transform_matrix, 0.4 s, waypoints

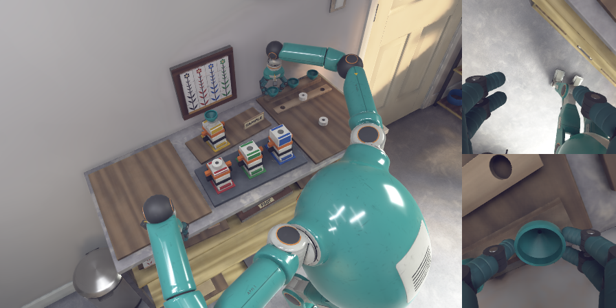R 605 -426 70, 10 -10 -99, 74 68 0, 46, tips 0 -32 145, 12 31 146, -12 30 146. L 338 416 181, 0 0 -100, 28 -96 0, 70, tips 0 45 145, 12 -43 147, -12 -43 147. Base. Camera -110 589 1117, 46 -45 -77, -76 -64 -8
right matrix: -0.670 0.736 0.095 0.605 0.729 0.677 -0.103 -0.426 -0.140 0.001 -0.990 0.070; gripper: 0.046; thumb: 0.000 -0.032 0.145; index: 0.012 0.031 0.146; middle: -0.012 0.030 0.146
left matrix: 0.959 0.284 0.002 0.338 0.284 -0.959 0.002 0.416 0.003 -0.001 -1.000 0.181; gripper: 0.070; thumb: 0.000 0.045 0.145; index: 0.012 -0.043 0.147; middle: -0.012 -0.043 0.147
base: 0.000 0.000 0.000

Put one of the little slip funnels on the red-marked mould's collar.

right matrix: -0.670 0.736 0.095 0.605 0.729 0.677 -0.103 -0.426 -0.140 0.001 -0.990 0.074; gripper: 0.030; thumb: 0.000 -0.021 0.143; index: 0.012 0.023 0.145; middle: -0.012 0.022 0.145
left gripper: 0.071; thumb: 0.000 0.046 0.145
